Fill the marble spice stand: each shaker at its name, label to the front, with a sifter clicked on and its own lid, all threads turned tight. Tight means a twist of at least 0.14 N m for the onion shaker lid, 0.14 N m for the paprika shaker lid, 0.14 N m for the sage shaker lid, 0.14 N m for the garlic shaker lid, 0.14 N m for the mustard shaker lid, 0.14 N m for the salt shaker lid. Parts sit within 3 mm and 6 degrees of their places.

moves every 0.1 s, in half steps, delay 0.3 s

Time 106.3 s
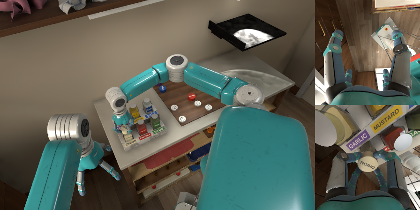C548 R453694387500600500543500410039t500475622i526500622m500528622r473500622e516633422 L447640314501600501537499593126t500573623i573500623m500427623r427500623e454598243

R504500501502608500500i470502484r530502484
R502500500502606500500i470502484r530502484
R502500500500584502500t500511496i484501494m500483494r516501494
R502500500500542502500t500501500i499500500m500499500r501500500
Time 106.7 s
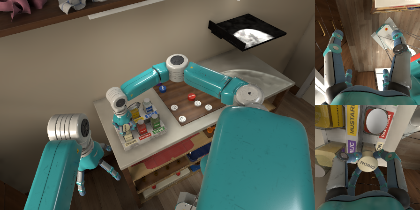C548 R453694387500600499476499403039t500475622i526500622m500528622r473500622e517633422 L447640314501600501537499593126t500573623i573500623m500427623r427500623e454598243

R500500500500512500500t500499500i501500500m500501500r499500500
R500500500t500497500i502500500m500502500r498500500
Rt500497500i502500500m500503500r497500500
Rm500502500
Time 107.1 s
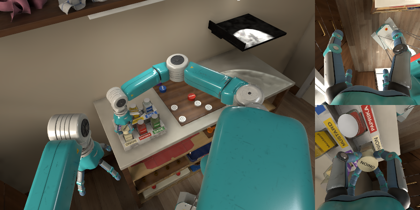C548 R453694387499600500434499425042t500474623i527500623m500529623r472500623e517633422 L447640314500600501537499593126t500573623i573500623m500427623r427500623e454598243

Ri501500500
Rm500499500
R502496498500482500500
R500496498500450500500
R500496498500428500500t500499500i501500500
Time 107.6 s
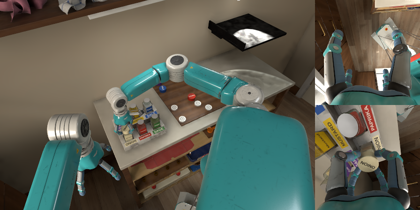C548 R453695387500600500434500425047t500470623i530500623m500531623r469500623e517633422 L447640314501600501537499593126t500573623i573500623m500427623r427500623e454598243

R500498498500420500500t500498500m500501500
R500498498500420498500i501500500
R500498500500420498500i501500500r499500500
R500496500500438500500
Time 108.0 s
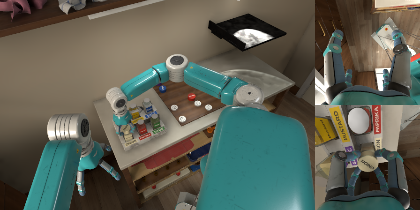C548 R453695387500600500460500408047t500470623i530500623m500530623r469500623e517633422 L447640314501600501537499593126t500573623i573500623m500427623r427500623e454598243

R502496500500470500500
R502496498500492500500
hold
Rt500504500i495500500m500496500r504500500
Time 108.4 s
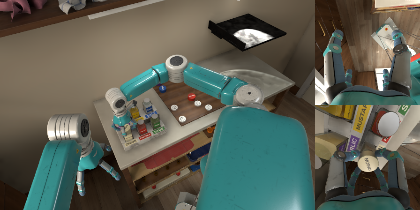C548 R452695387500600500514500401049t500468623i531500623m500531623r468500623e516633422 L447640314501600501537499593126t500573623i573500623m500427623r427500623e454598243

hold
Rt500504500r504500500
R502498500t500504500i501500500m500496500r504500500
Rt500499500m500501500r504500500
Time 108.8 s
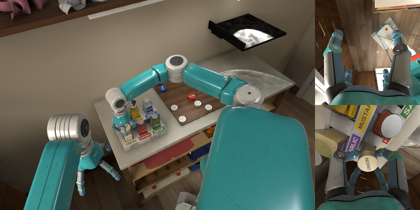C548 R453695387500600500517500401048t500469623i531500623m500531623r469500623e516633422 L447640314501600501537499593126t500573623i573500623m500427623r427500623e454598243

Rr504500500
Rt500505499i492500498m500494499r505500499
Rt500515495i479500493m500481493r517500493
Rt500522490i469500485m500470486r528500485
